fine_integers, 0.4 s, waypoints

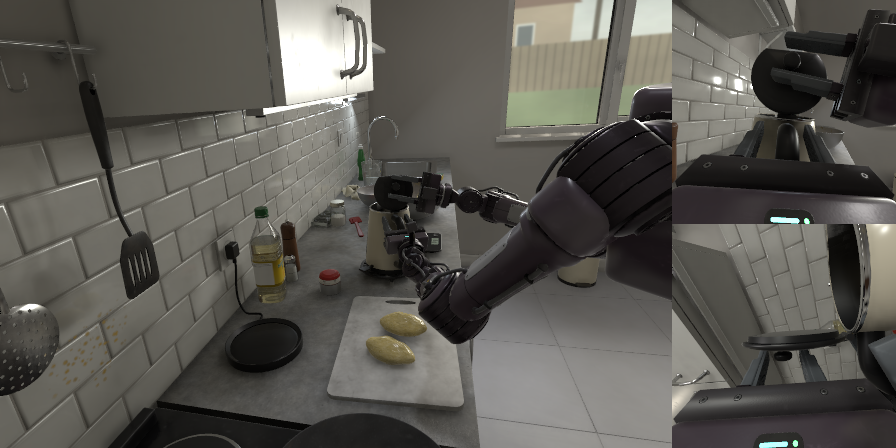R 726 18 1205, 62 76 21, -2 28 -96, 43. L 725 16 1105, 88 -36 32, -38 -93 0, 56. Camera -125 695 1483, 82 -46 -33, -51 -86 -7
72635,1848,120476,-12406,5810,-4079,4250,72532,1589,110507,16394,-3209,22809,5592

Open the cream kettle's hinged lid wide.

69883,-1603,119532,-12407,5813,-4079,4250,69248,2943,112031,16395,-3203,22807,5592
